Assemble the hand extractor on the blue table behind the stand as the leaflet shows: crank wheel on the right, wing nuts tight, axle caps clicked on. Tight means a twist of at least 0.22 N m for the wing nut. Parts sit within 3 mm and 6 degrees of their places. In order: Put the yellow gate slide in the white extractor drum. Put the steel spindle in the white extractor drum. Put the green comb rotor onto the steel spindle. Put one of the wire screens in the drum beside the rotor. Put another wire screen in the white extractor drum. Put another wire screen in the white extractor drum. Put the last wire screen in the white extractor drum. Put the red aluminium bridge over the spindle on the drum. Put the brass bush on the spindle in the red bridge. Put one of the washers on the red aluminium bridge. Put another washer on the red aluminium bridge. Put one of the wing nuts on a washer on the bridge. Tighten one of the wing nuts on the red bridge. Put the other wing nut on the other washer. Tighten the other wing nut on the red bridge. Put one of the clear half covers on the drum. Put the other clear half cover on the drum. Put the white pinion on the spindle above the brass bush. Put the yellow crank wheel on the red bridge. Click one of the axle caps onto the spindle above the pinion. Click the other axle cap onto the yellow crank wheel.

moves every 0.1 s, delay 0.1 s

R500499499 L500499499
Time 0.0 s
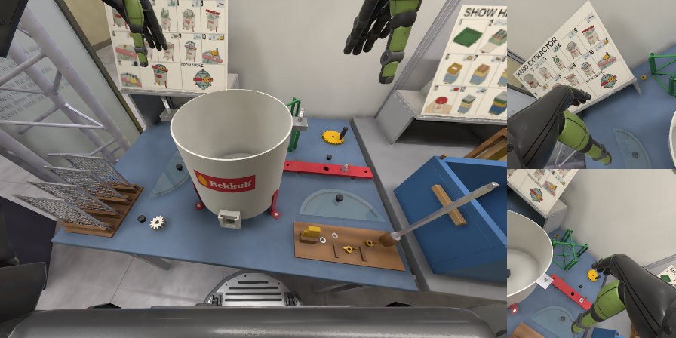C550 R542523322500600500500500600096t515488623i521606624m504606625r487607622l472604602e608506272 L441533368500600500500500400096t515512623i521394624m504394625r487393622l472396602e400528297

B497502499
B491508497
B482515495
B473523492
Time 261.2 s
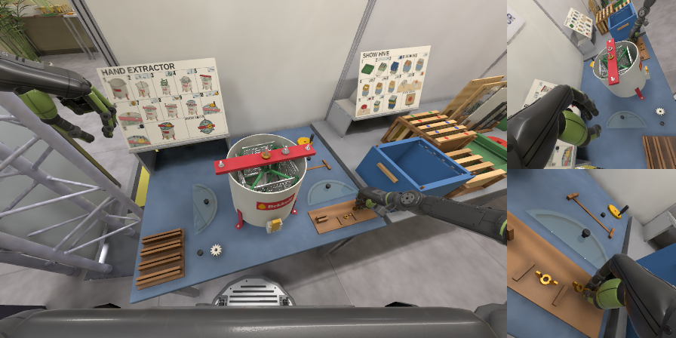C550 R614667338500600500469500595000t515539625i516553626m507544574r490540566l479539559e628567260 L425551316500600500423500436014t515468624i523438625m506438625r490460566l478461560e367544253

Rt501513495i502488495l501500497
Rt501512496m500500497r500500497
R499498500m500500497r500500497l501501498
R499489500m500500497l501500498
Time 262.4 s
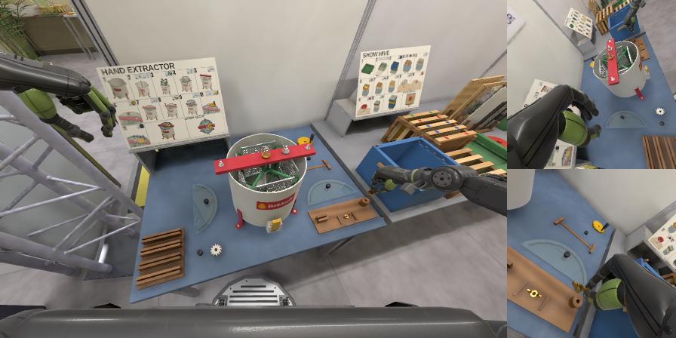C550 R613631338500600501470499595000t515540624i516553625m507544564r490541557l478541552e633554247 L425551316500600500423500436014t515468624i523438625m506438625r490460566l478461560e367544253

R487448500r500501499l500501499
R481450500
R475453500500500501500
R469458500
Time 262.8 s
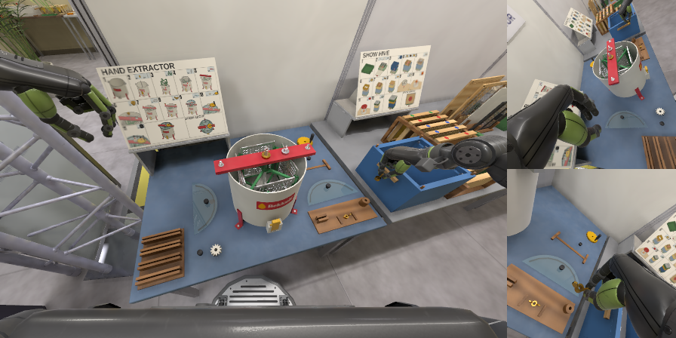C550 R605607338500600500471500596000t515540624i517554626m507545563r490542556l478542551e633552242 L425551316500600500423500436014t515468624i523438625m506438625r490460566l478461560e367544253

R462462500500501500500
R457468500
R454473500
R451478500e495488524
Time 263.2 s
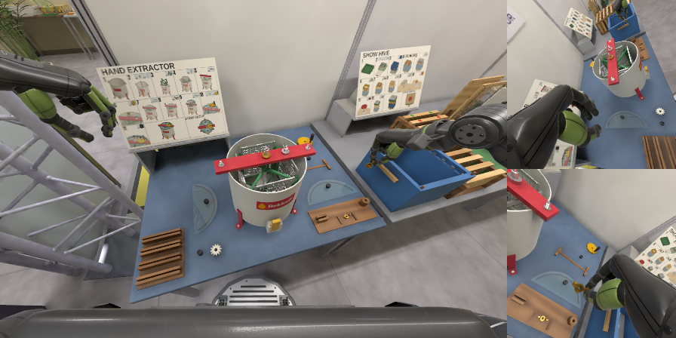C550 R587592338500600500472500596000t515540624i517554626m507545563r490542556l478542551e632550249 L425551316500600500423500436014t515468624i523438625m506438625r490460566l478461560e367544253

R449483499500500501500e493486528
R449486499e491485530
R448488499
R448488499500501500500
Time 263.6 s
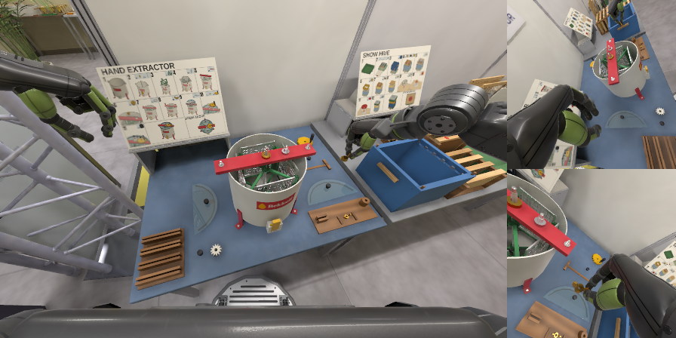C550 R565586337500600500472500596000t515540624i517554626m507545563r490542556l478542551e628543262 L425551316500600500423500436014t515468624i523438625m506438625r490460566l478461560e367544253

R448488499
R448488499
R447488499501500501500
R448489499e468480537
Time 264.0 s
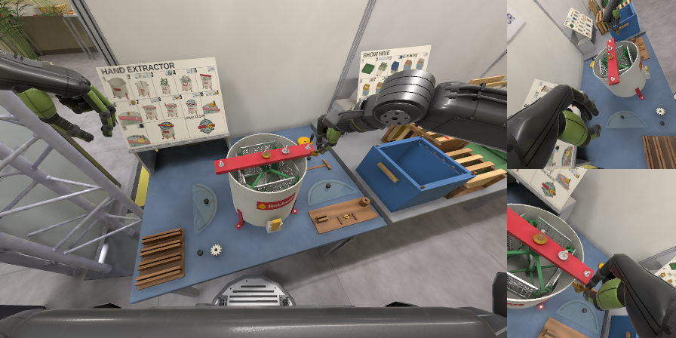C550 R545582337500600500473500596000t515540624i517554626m507545563r490542556l478542551e621538276 L425551316500600500423500436014t515468624i523438625m506438625r490460566l478461560e368544253

R449489498
R449488498t503511496r499501500
R449488498500501501500
R448488498e454483528
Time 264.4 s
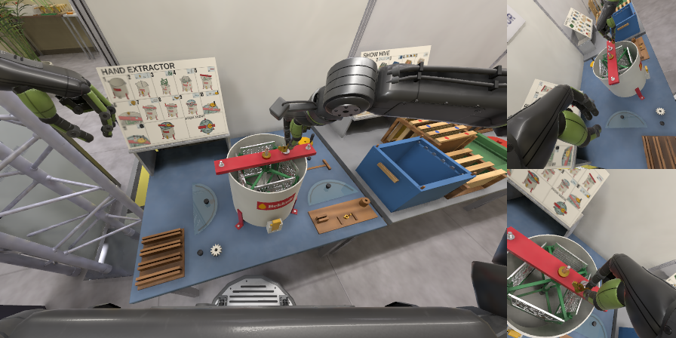C550 R519577337500600500473500596000t516540624i517554626m507545563r490543556l478542551e601528295 L425551316500600500423500436014t515468624i523438625m506438625r490460566l478461560e368544253

R449488499e452483523
R449490499e451486520
R450493498e450490517
R451500498
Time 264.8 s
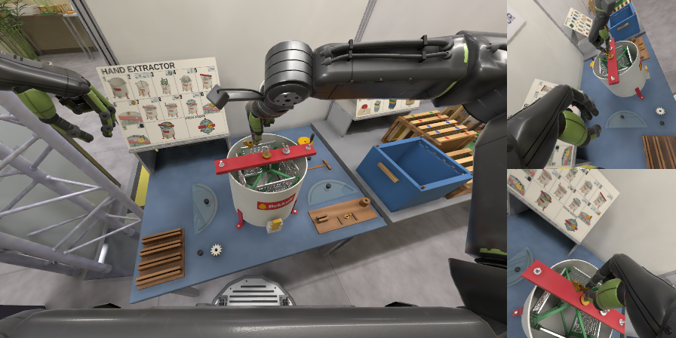C550 R499574337500600500474500596000t516540624i517554626m507545563r490543556l478542551e585523303 L425551316500600500423500436014t515468624i523438625m506438625r490460566l478461560e368544253

R454510498
R469519498501501501500
R487525499
R498519499
